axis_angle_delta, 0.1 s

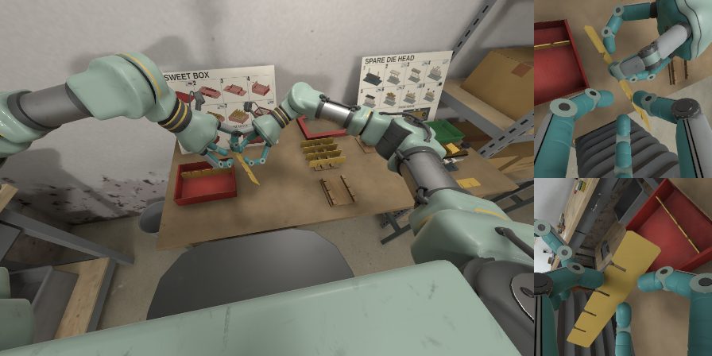R 487 8 1002, -30 82 -49, 16 -46 -87, 39, tips 0 -31 132, 22 13 131, -22 14 132. L 440 28 1057, 17 -47 -86, 29 -81 50, 27, tips 0 21 147, 19 -10 146, -18 -10 147. Base. Head -10 53. Camera 99 -13 1395, 59 -10 -80, -17 -99 0

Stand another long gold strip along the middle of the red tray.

right position: 0.0 0.0 0.0; gripper: 2.4; thumb: 0.0 0.3 -0.2; index: -0.2 -0.2 -0.1; middle: 0.3 -0.3 -0.1
left position: 0.2 -0.2 -0.4; rotation: -0.44 0.57 0.69 0.1; gripper: 2.5; thumb: 0.0 -0.1 0.0; index: -0.1 0.1 -0.1; middle: 0.1 0.1 -0.1
base: 0.0 0.0 0.0
